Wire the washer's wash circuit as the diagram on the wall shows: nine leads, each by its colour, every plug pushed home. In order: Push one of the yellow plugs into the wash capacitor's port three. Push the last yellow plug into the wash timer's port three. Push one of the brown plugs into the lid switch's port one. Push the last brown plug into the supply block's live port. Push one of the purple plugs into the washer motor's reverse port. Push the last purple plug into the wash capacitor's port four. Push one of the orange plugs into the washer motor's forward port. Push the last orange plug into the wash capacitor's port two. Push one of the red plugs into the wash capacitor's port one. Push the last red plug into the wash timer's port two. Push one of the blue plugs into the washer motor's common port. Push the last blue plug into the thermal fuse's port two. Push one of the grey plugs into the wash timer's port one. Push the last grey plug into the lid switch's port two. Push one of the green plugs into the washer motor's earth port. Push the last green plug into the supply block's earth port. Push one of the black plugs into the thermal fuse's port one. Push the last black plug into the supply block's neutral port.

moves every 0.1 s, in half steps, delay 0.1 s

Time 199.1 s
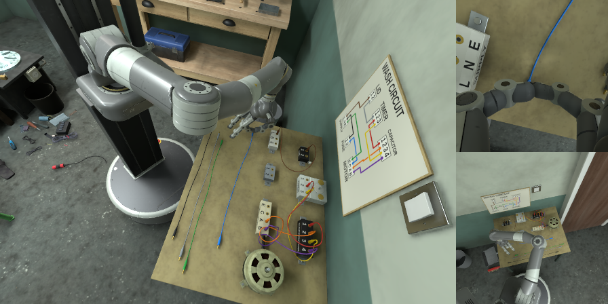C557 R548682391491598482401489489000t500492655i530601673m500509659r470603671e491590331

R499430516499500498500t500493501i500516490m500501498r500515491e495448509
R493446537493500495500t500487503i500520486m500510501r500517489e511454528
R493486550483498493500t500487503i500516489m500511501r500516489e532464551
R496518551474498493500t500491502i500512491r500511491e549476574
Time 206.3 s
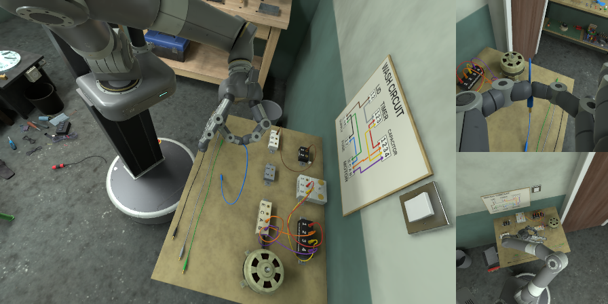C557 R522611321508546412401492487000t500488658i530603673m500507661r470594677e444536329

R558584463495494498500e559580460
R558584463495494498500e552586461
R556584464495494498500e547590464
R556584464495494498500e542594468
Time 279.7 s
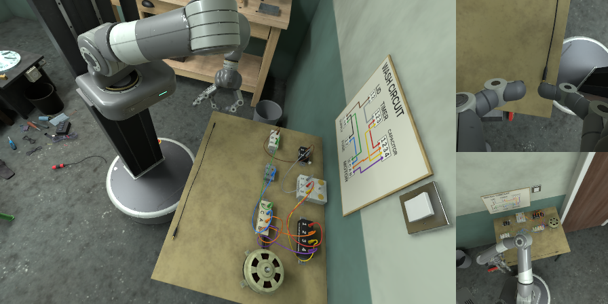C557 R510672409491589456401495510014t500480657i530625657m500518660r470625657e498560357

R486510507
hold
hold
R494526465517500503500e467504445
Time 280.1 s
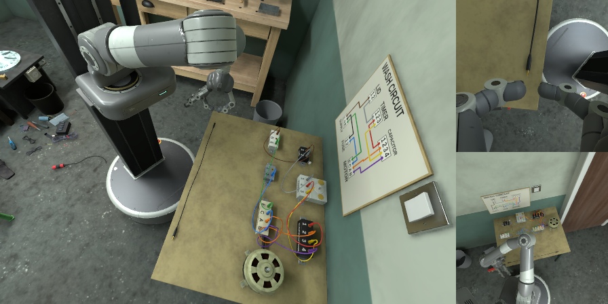C557 R504676412490593463401495514014t500480657i530625657m500518660r470625657e498563352

R492552437530502503500e434508396
R489554436530502503500e434528396
R492546460521500503500e453546416
R498542481512500501500
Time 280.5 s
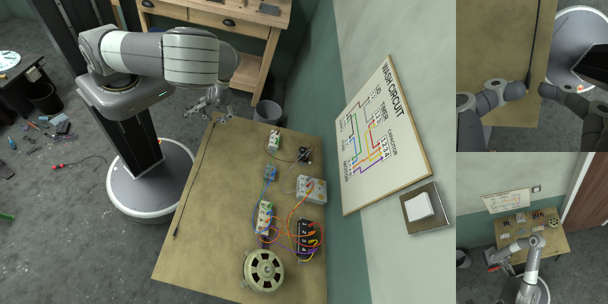C557 R502686401487597481401490513014t500480657i530625657m500518660r470625657e486569332

R499536494
R500520500
R500506500
Rt500499502
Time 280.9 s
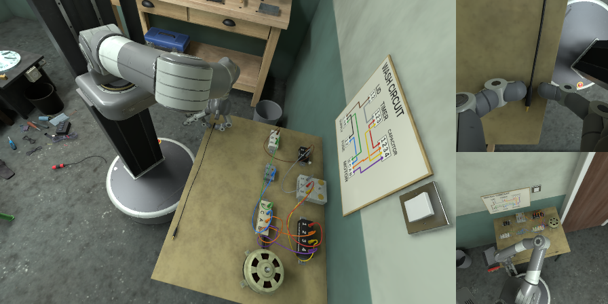C557 R502692400487598484401489513013t500481656i530625657m500518660r470625657e486573330

Rt500502502m500496500
Rt500503501m500495500
Rt500503501
Rt500503501m500495500
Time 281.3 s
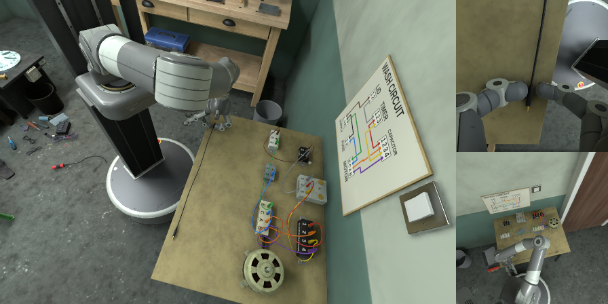C557 R502692400488598484401490513008t500483657i530625657m500514660r470625657e486573330

Rt500503501m500495500
Rm500495500
Rt500503501m500495500
Rt500499500m500498498
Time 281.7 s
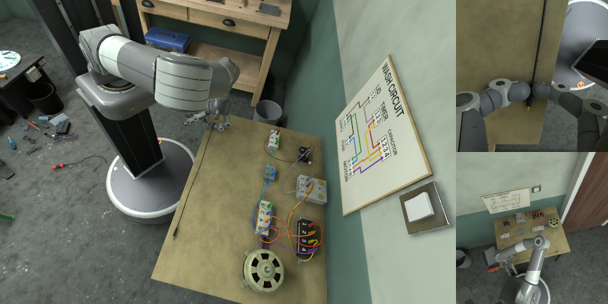C557 R502692400488598485401490513001t500486657i530625657m500510660r470625657e486573330

Rt500504498i500495504m500491495r500496503
Rt500508495i500493506m500485490r500493506
R497500499t500510495i500493506m500484490r500493506
R498488501t500508496i500492506m500487492r500492506
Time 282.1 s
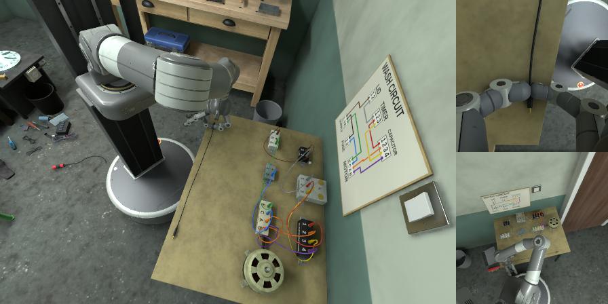C557 R502692400487598484401489513000t500487656i530620661m500507658r470620661e486573330

R500474500t500506498i500492506m500490495r500492506
R500458500t500503499i500492506m500494497r500492506e484470499
R500450500t500502500i500493504m500497499r500494504e479466497
R499466498i500498501m500496498r500498501
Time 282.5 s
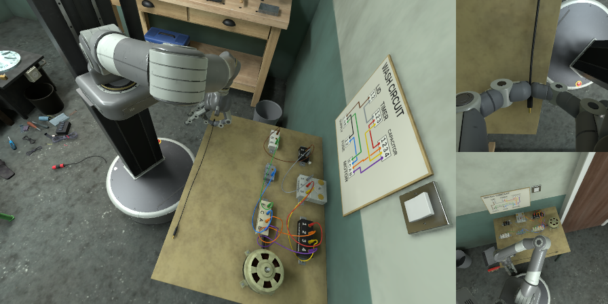C557 R502685400488598484401490513000t500487657i530612667m500507659r470612667e483569330

R500488500i500502498r500502498
Ri500505497r500505497
Ri500505497r500504497
Rr500503498
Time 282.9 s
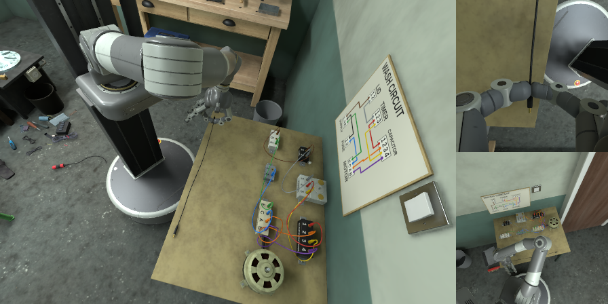C557 R502682400487598484401489513000t500487657i530612666m500507660r470613666e482565330

R510470493497498499500
R523430487494494501500e479448512
R521408479486488503500e476432525
R516408472477484502500e480422541
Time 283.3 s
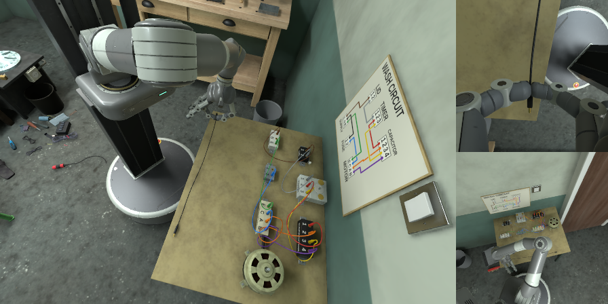C557 R505672398488597480401490510000t500487657i530615665m500507660r470615665e479560331

R512410470473480500500e478420551
R511408468471478501500e473422551
R510408466470478499500e469428551
R513408467470478499500e464432549
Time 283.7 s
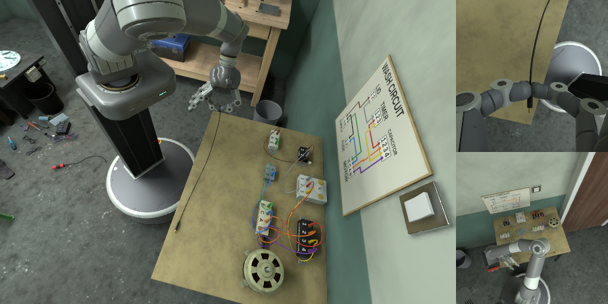C557 R508649389494591458401491494000t500487657i530615665m500507660r470615665e471539343

R511408468470480497500e457436545
R511408468471480496500e451442541
R510408466471480496500e447446537
R510408466472482493500e444452532
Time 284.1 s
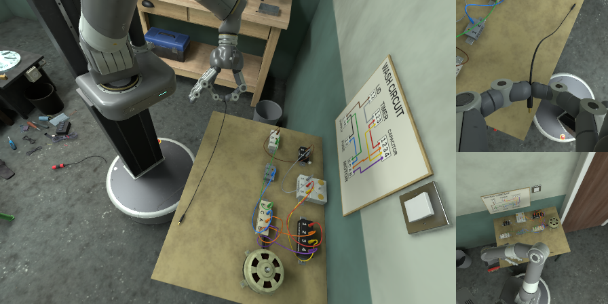C557 R511631383504582442402492482000t500487657i530615665m500507660r470615665e463529349

R510408466474484493500e443458525
R511404463475486494500e443466519
R513402463475488494500e442474513
R514402464477490493500e446480508
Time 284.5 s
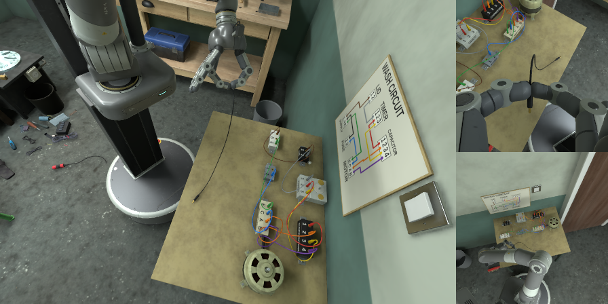C557 R514610375515569430404492472000t500487657i530615665m500507660r470615665e450520353

R512402465479494493500e451484504
R511402463480496492500e454488502
R512412465481496494500e463492498
R513430467482496495500
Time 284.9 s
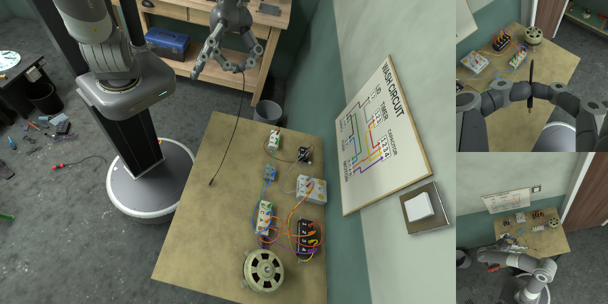C557 R517588367523558422406493468000t500487657i530615665m500507660r470615665e438517353

R514462473484496494500
R515498480487494495500
R515536484489494496500e522510491
R516568488494494496500e539512492
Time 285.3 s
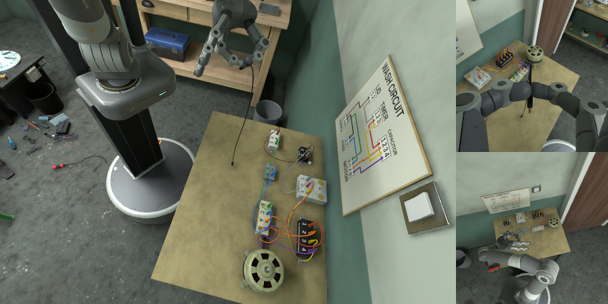C557 R520583362528549417407493465000t500487657i530615665m500507660r470615665e435517351

R522586491496492497500e552516493
R529590491496490497500e564524489
R540590487496490497500e572536483
R548588484497490499500e578548478
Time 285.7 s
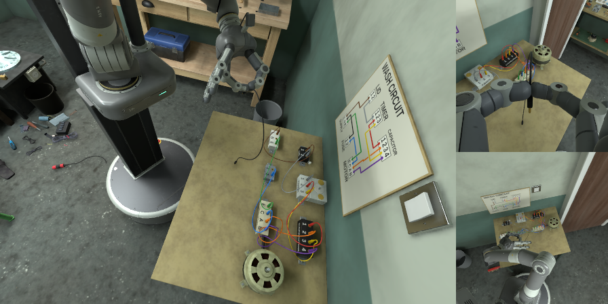C557 R526601359533545417409493460000t500487657i530615665m500507660r470615665e447521350

R554588483497488499500e581558470
R557588481496488497500e581568465
R559588480496488497500e576576463
R559588480496488497500e567582463
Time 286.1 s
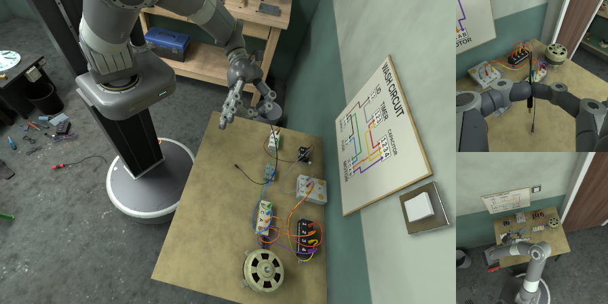C557 R538621355540541418412492454000t500487657i530615665m500507660r470615665e465533345

R557586479496488497500e560588464
R557588479496488497500e553592463
R559588480497488495500e548594466
R559588480497488495500e540596467
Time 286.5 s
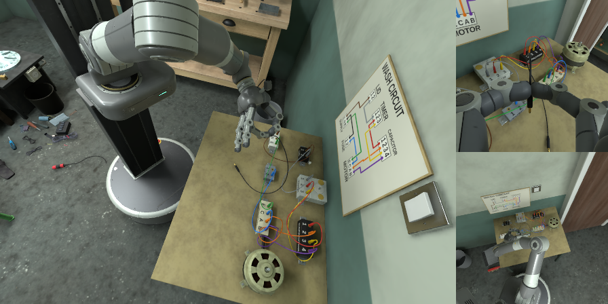C557 R551640351547538420416492447000t500487657i530615665m500507660r470615665e479551338

R557584479496488495500e533594473
R555580480496490495500e527588478
R547576482496492495500e525578488
R534570483493494495500e525570497
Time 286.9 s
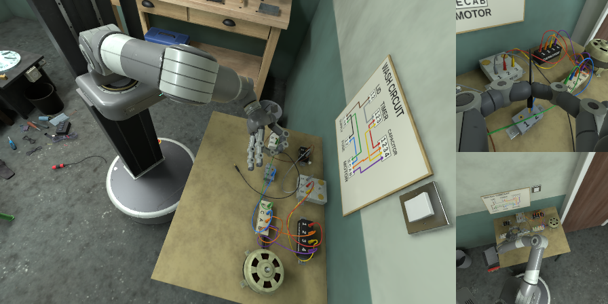C557 R564658347553533422419493441000t500487657i530615665m500507660r470615665e488571334

R521564488492494493500e524564504
R511560490491496491500e521558507
R505540493492498493500e518542509
R503516496e504516500
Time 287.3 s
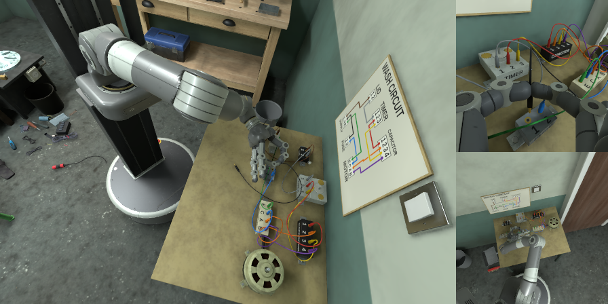C557 R568672344557525422421493440000t500487657i530615665m500507660r470615665e494586335

R499502498
hold
hold
hold
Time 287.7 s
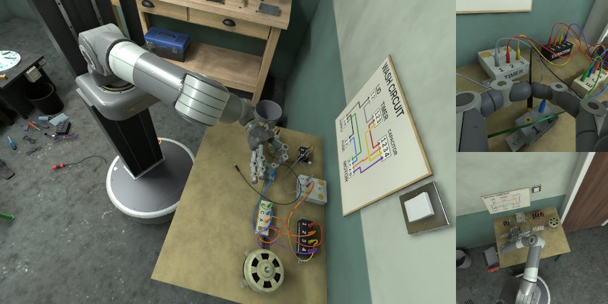C557 R569672344558523422421493439000t500487657i530615665m500507660r470615665e495588335

R500502500
R499514503
R500526504
R502526499
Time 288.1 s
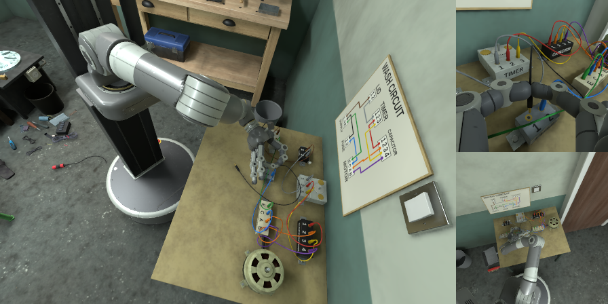C557 R569674344558524422421493439000t500487657i530615665m500507660r470615665e495589335

R502522495
R500512496
R496506502
R489504510
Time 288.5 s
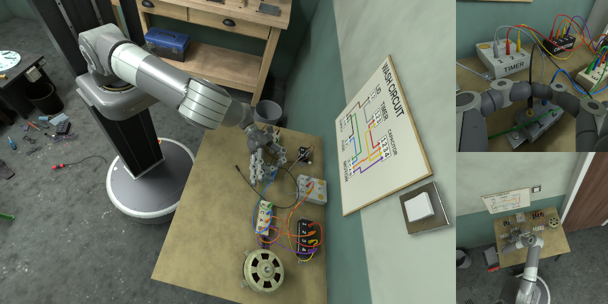C557 R569678344558523422421493439000t500487657i530615665m500507660r470615665e496592336

R483504515
R479506517
R479508517e504508503
R486510511e503510501
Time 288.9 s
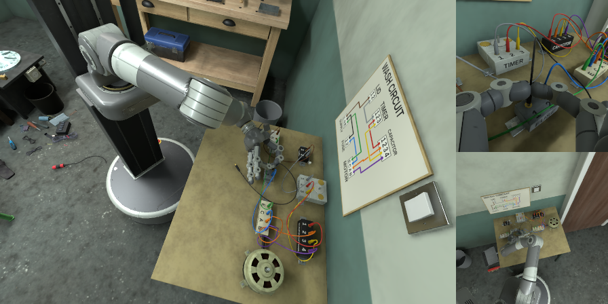C557 R565678347558523422421493439000t500486658i530615665m500507660r470615665e497593337

R494510505e499512498
Rt500504497m500494497e499512498
R495512504t500505497i500499501r500499501
Ri500498501m500493496r500498501
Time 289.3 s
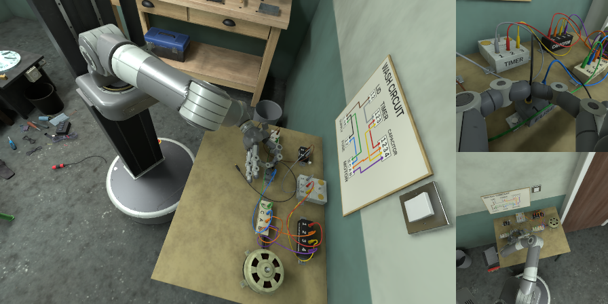C557 R565678347558523422421494439000t500486658i530615665m500507660r470615665e497594336

Rt500506497i500497502m500492496r500497502
hold
R495512498t500507496i500497502m500490494r500497502
R494518496m500489494
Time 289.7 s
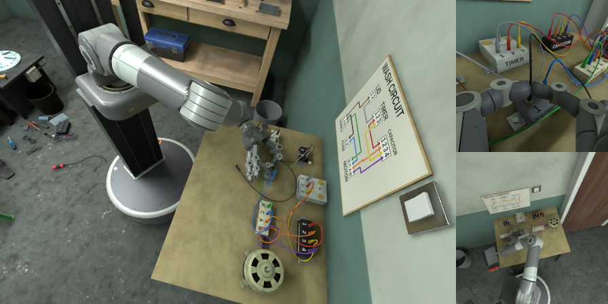C557 R565678347558523422421494439000t500486658i530612667m500507660r470612667e497594336

R494526496t500508495m500489493
R494534496m500488493
R494540496t500509495m500487492r500499501
hold
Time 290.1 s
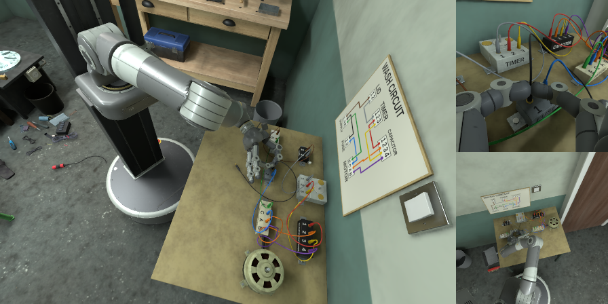C557 R566680347559521422421494439000t500487658i530610668m500507660r470610668e497595337

Ri500498501m500486491r500498501
Rt500510494i500497502m500485490
Ri500497502m500484490r500498501
R490530503i500497502m500483489r500498501
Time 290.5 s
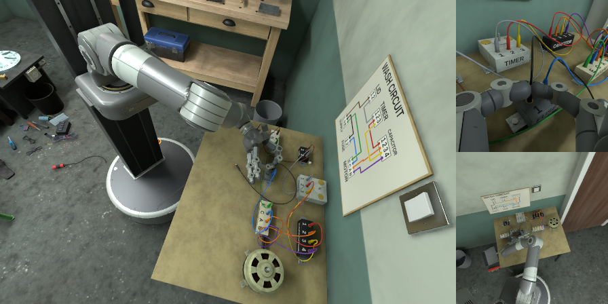C557 R566680347559521422421495439000t500487658i530608669m500508661r470608669e497596337

hold
Rt500512493i500497501m500482488r500497502
hold
Rt500512492i500498501m500480487r500497502
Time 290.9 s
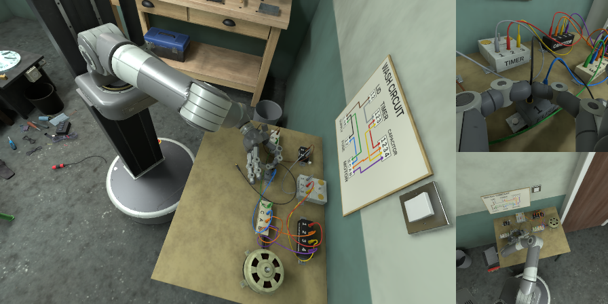C557 R566680347559521422421495439000t500487658i530605671m500508661r470606671e497596337

Rt500513492i500498501m500480486r500497502
hold
Rt500514491i500497502m500478485r500497501
hold
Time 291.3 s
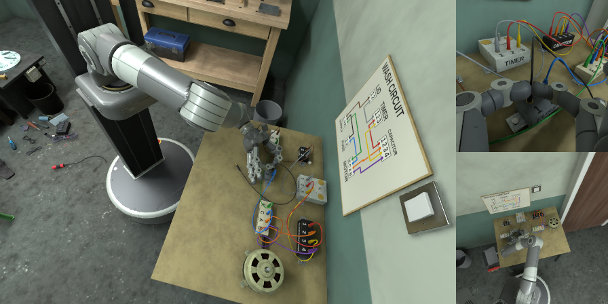C557 R566680347559521422421495439000t500487658i530602672m500508661r470602673e497596337

Rt500515491i500497502m500477484r500497501
Rt500515490i500497501m500476483r500498501
hold
Rt500516489i500497501m500474481r500497502
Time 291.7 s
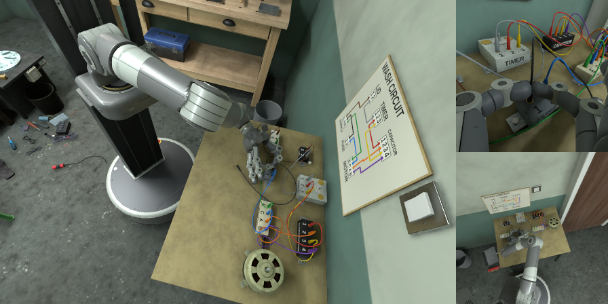C557 R566680347559521422421495439000t500487658i530599674m500508661r470600674e497596337

hold
Rt500517489i500497502r500497502
hold
hold
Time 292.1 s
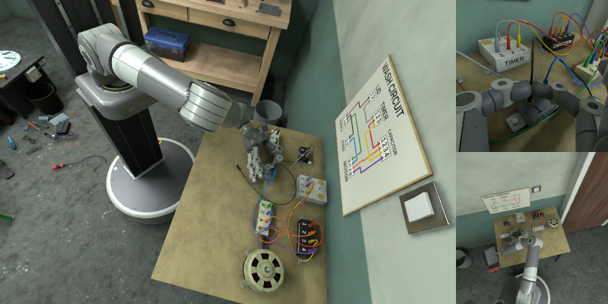C557 R566680347559521422421495439000t500488658i530596676m500508661r470597676e497596337

hold
R489512501
R489498501t500516489r500499500
R492496502t500511492i500507496m500483487r500507496
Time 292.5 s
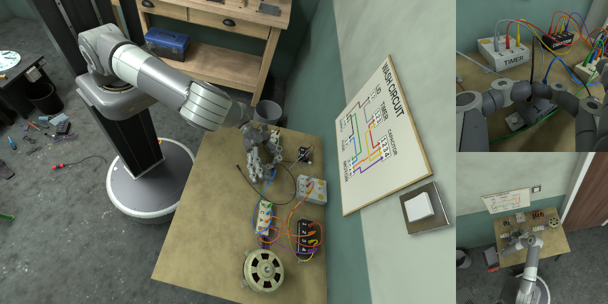C557 R565680347558523422421494439000t500487659i530595676m500507661r470596676e497594336

Rt500501497i500517491m500499495r500517490
Rt500494498i500522486m500510498r500521487
Rt500493498i500520487m500513499r500520487
Rt500493499i500514489r500514489
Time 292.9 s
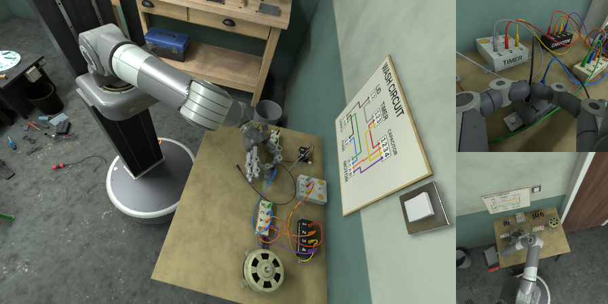C557 R565679346558523422421493440002t500484658i530612667m500510658r470612666e497594336

Ri500509492m500506502r500509492
Rt500498500
R497496504t500501500i500503497m500499500r500503497
R488480517504500503500i500503497m500499500r500503497
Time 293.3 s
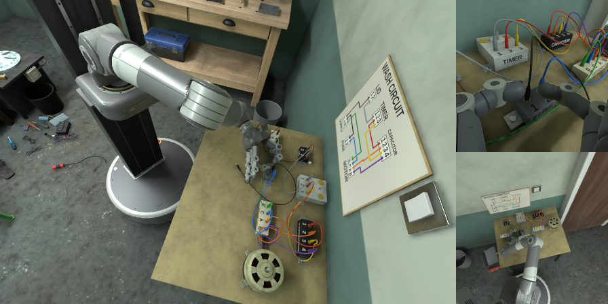C557 R564679347558524422421493439016t500479657i530619662m500518660r470619662e497593337

R477462531508500507500i500503497r500503497
R473446531514502511500r500503497e480448487
R472440525520504515500i500506495r500503497e465442475
R471456514525504519500i500507494r500503497e454450465
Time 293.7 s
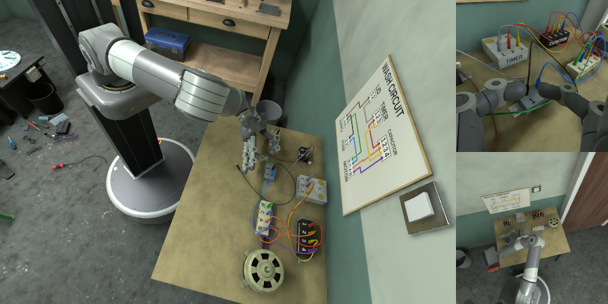C557 R559670353556534424421493439014t500480658i530618663m500518660r470617663e494586335

R470476508528506522500e447466455
R470484503530506521500r500505496e446480453
R470488503530506521500e446488453
R470488503531506523500e445492456
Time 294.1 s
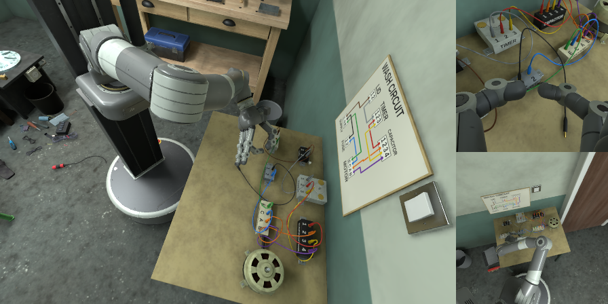C557 R552665355545557432420494441014t500480658i530625657m500518660r470617664e484577326

R468488502531506523500r500505496e444496458
R466486503530506521500r500505496e446498462
R462486505532506520500e446498466
R458484505532508520500e447498468
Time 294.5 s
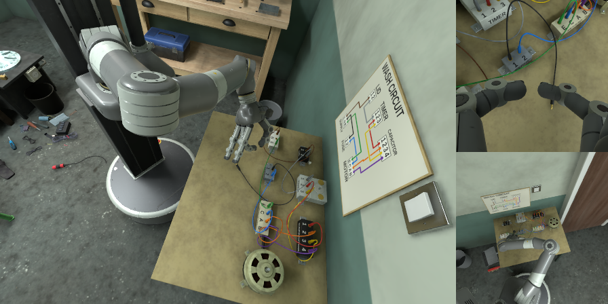C557 R543662357529581449418494443014t500480658i530625657m500518660r470623658e469576315

R453482505530510521500e448498470
R449482505531512518500e448496476
R447480506531514518500e446498475
R441478506531514518500
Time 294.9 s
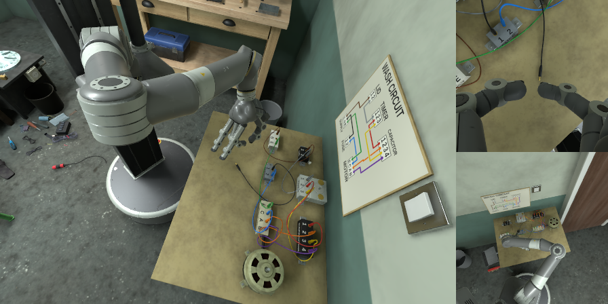C557 R533658358516592465415495448014t500480658i530625657m500518660r470625657e460575311

R441480506530514516500
R463486502519508511500
hold
R500502500
